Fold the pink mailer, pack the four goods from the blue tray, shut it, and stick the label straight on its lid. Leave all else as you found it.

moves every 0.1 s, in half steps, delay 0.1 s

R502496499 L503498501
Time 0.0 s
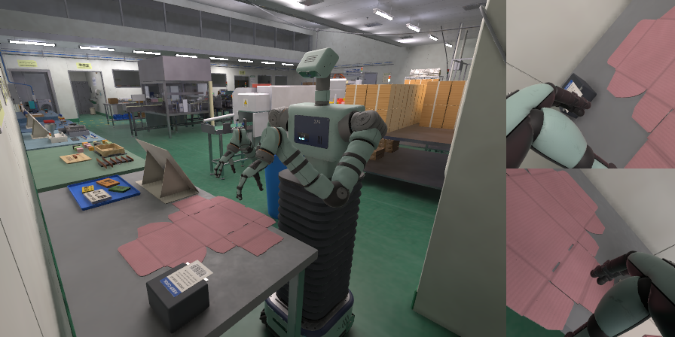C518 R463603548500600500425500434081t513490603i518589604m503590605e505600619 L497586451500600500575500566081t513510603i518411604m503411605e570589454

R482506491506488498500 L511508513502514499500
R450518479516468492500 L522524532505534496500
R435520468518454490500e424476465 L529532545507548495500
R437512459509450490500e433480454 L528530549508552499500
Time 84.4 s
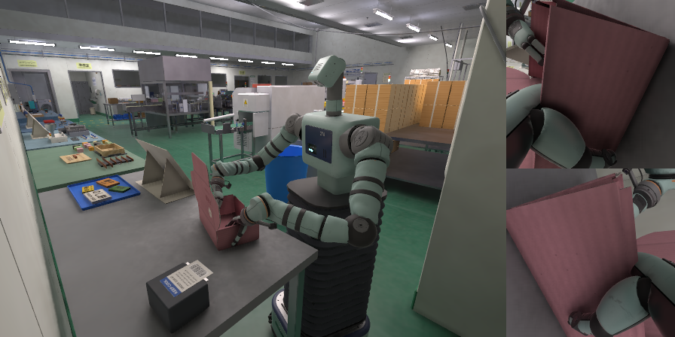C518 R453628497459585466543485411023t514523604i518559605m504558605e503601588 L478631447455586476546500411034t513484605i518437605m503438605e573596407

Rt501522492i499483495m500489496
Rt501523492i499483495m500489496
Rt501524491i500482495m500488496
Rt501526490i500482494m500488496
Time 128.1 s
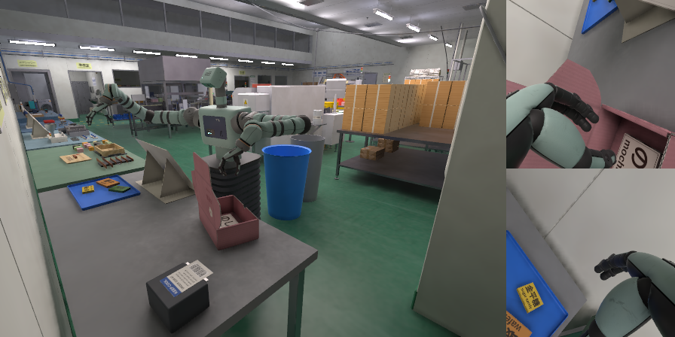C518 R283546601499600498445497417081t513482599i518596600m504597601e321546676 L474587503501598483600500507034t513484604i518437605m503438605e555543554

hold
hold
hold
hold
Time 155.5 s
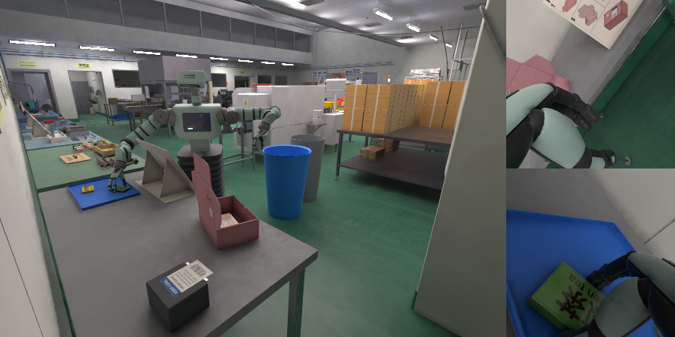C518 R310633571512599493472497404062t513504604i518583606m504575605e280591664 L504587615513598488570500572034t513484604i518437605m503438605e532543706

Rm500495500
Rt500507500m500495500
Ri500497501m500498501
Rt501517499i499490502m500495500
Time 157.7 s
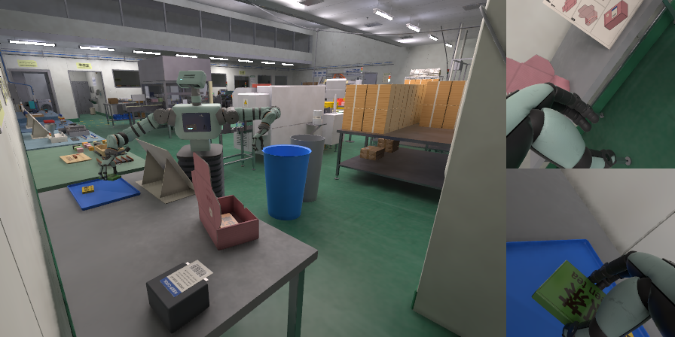C518 R300606567512599493472497404052t513511604i517576607m503575605e273576660 L504587615513598488570500572034t513484604i518437605m503438605e532543706

R477402489
R484400491
R489400493
R492398496e500452475
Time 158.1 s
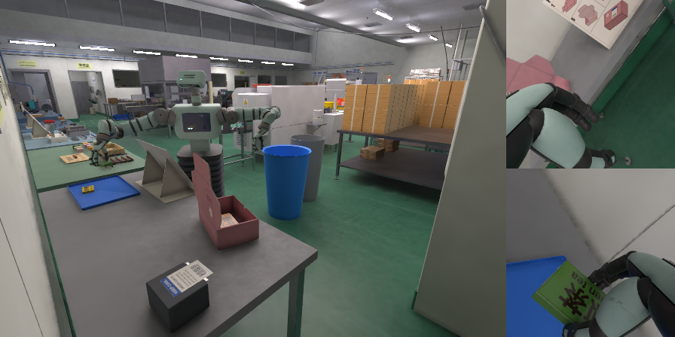C518 R297587564512599493472497404052t512511604i517576607m503575605e270564656 L504587615513598488570500572034t513484604i518437605m503438605e532543706

R494398496
R494398496
R494398496
R494398496
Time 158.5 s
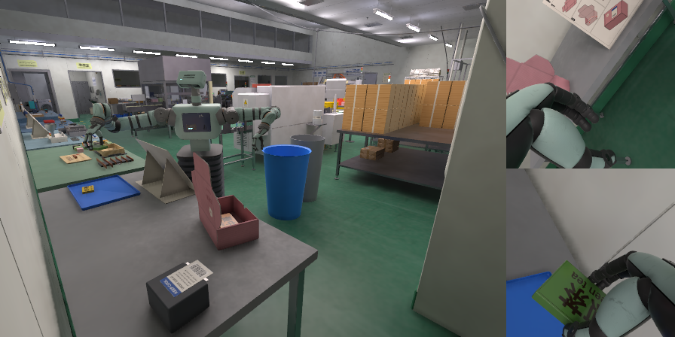C518 R295565563512599493472497404052t512511604i517576607m503575605e271552650 L504587615513598488570500572034t513484604i518437605m503438605e532543706

R497406497
R497422497
R497448499
R499476503
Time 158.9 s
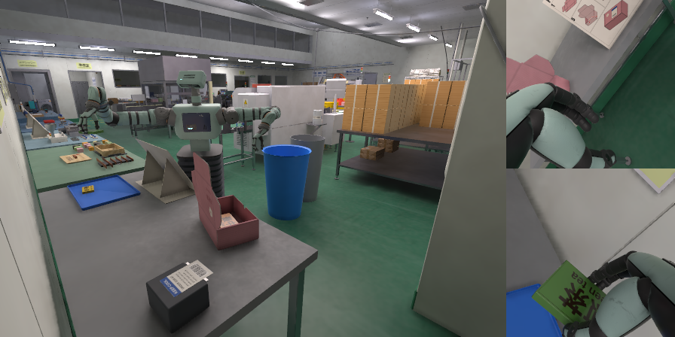C518 R294547562512599494472497404052t512511604i517576607m503575605e273543646 L504587615513598488570500572034t513484604i518437605m503438605e532543706

hold
hold
hold
hold
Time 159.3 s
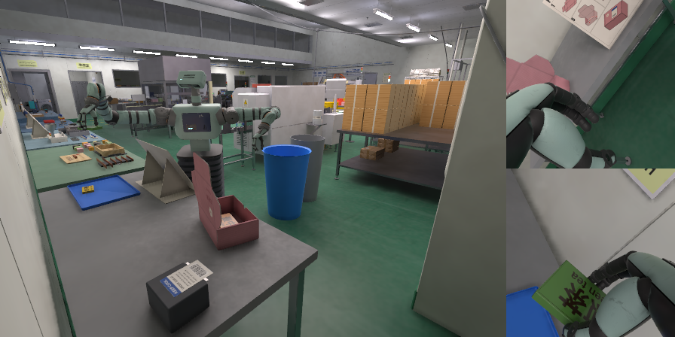C518 R294545562512599493472497404052t512511604i517576607m503575605e273543646 L504587615513598488570500572034t513484604i518437605m503438605e532543707

hold
B501502500
B503506499
B506511498
B508516498
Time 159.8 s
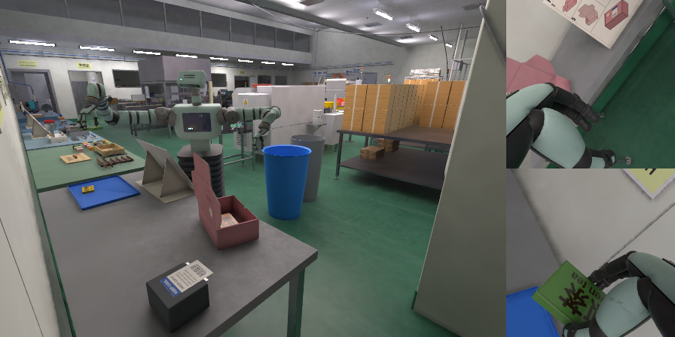C518 R297546561513599493471497404052t512511604i517576607m503575605e276543645 L507587613513598488570500571034t513484604i518437605m503438605e534543705

B510521497
B512525496
B515529496
B517533496
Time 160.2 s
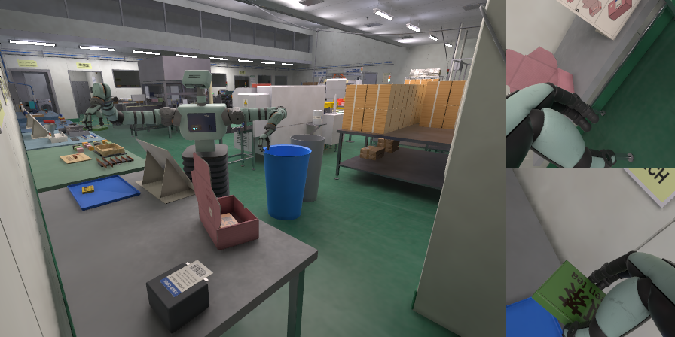C518 R306546558512599493471497404052t512511604i517576607m503575605e287543642 L517587608513598488571500571034t513484604i518437605m503438605e546543699

B519536495
B521540494
B522544494
B524547493
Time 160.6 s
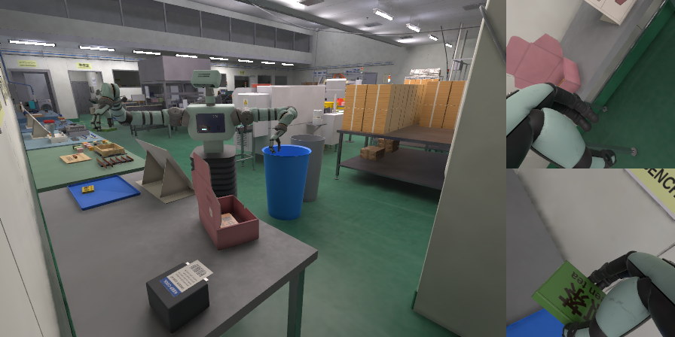C518 R324546551512599493469497405052t512511604i517576607m503575605e304543636 L536587597512598487572500569034t513484604i518437605m503438605e564543689

B526550493
B527553493
B528556492
B530558491
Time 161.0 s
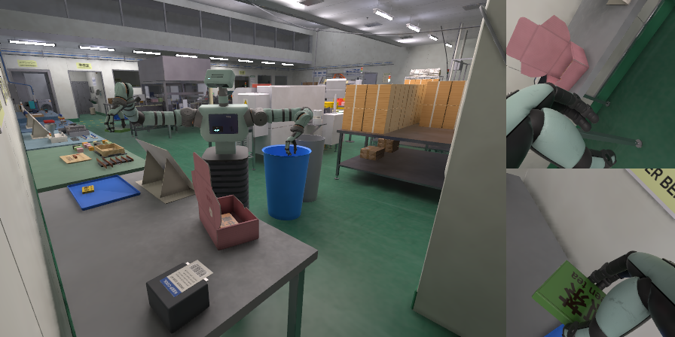C518 R346546543512599493466497406052t512511604i517576607m503575605e327543629 L559587584512598487574500567034t513484604i518437605m503438605e588543675

B531559491
B531561492
B532563492
B533564491
